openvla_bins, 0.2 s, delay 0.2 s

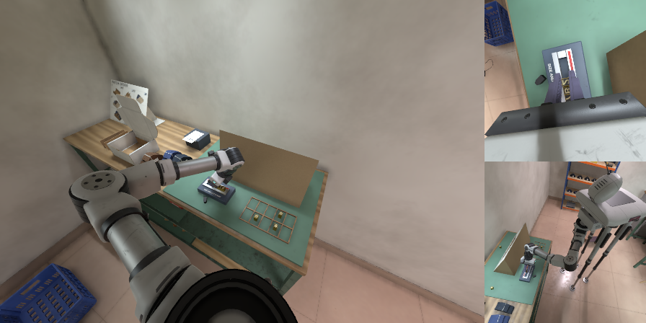R -128 98 752, -44 48 76, 47 -60 65, 15. Base. Head -9 43. Camera 1479, 0 -73 -68

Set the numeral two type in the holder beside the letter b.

129 128 128 128 128 128 18 128 128 128 128 128
